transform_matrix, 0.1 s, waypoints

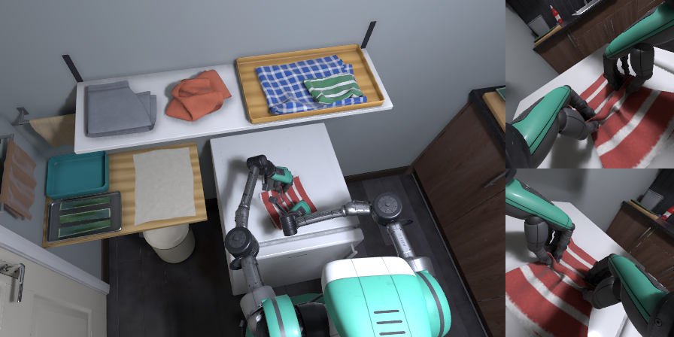R 487 11 20, 24 6 -97, 47 -88 6, 13, tips 16 36 123, 21 63 125, 5 65 125, -12 71 121, -28 61 109. L 583 32 21, -17 -4 -98, 5 100 -5, 3, tips 15 -32 125, 21 -48 125, 4 -51 125, -13 -47 122, -28 -49 109. Base. Camera 18 328 1360, 45 -12 -88, -19 -98 4
right matrix: 0.850 0.466 0.245 0.487 0.467 -0.882 0.060 0.011 0.244 0.064 -0.968 0.020; gripper: 0.013; thumb: 0.016 0.036 0.123; index: 0.021 0.063 0.125; middle: 0.005 0.065 0.125; ring: -0.012 0.071 0.121; little: -0.028 0.061 0.109
left matrix: -0.984 0.053 -0.169 0.583 0.061 0.997 -0.044 0.032 0.166 -0.054 -0.985 0.021; gripper: 0.003; thumb: 0.015 -0.032 0.125; index: 0.021 -0.048 0.125; middle: 0.004 -0.051 0.125; ring: -0.013 -0.047 0.122; little: -0.028 -0.049 0.109
base: 0.000 0.000 0.000

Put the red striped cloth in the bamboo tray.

right matrix: 0.848 0.473 0.238 0.486 0.471 -0.879 0.069 0.011 0.242 0.053 -0.969 0.015; gripper: 0.000; thumb: 0.016 0.039 0.122; index: 0.020 0.059 0.124; middle: 0.004 0.064 0.125; ring: -0.013 0.073 0.121
left matrix: -0.985 0.035 -0.167 0.586 0.043 0.998 -0.042 0.034 0.166 -0.049 -0.985 0.017; gripper: 0.000; thumb: 0.016 -0.045 0.121; index: 0.020 -0.042 0.123; middle: 0.004 -0.047 0.124; ring: -0.013 -0.047 0.121
